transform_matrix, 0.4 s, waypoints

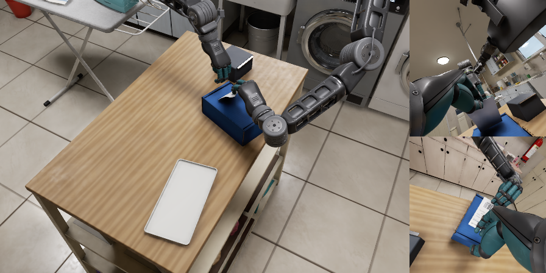R 353 -141 988, -15 -16 -98, 48 85 -21, 30, tips 15 25 124, 21 69 126, 4 70 125, -12 70 121. L 423 -29 1005, -58 -60 -55, 27 49 -83, 0, tips 15 -41 124, 20 -52 125, 5 -52 125, -13 -47 122. Base. Camera 1308 248 1837, -59 -28 -76, -41 91 -1
right matrix: -0.863 0.482 -0.151 0.353 0.502 0.850 -0.160 -0.141 0.051 -0.214 -0.975 0.988; gripper: 0.030; thumb: 0.015 0.025 0.124; index: 0.021 0.069 0.126; middle: 0.004 0.070 0.125; ring: -0.012 0.070 0.121
left matrix: -0.769 0.273 -0.577 0.423 0.628 0.491 -0.604 -0.029 0.118 -0.827 -0.549 1.005; gripper: 0.000; thumb: 0.015 -0.041 0.124; index: 0.020 -0.052 0.125; middle: 0.005 -0.052 0.125; ring: -0.013 -0.047 0.122
base: 0.000 0.000 0.000

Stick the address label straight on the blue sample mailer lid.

right matrix: -0.863 0.482 -0.151 0.366 0.502 0.850 -0.160 -0.113 0.051 -0.214 -0.975 0.963; thumb: 0.015 0.024 0.124
left matrix: -0.772 0.287 -0.568 0.431 0.624 0.514 -0.588 -0.013 0.123 -0.808 -0.576 0.978; thumb: 0.017 -0.057 0.118; index: 0.020 -0.041 0.121; middle: 0.005 -0.045 0.122
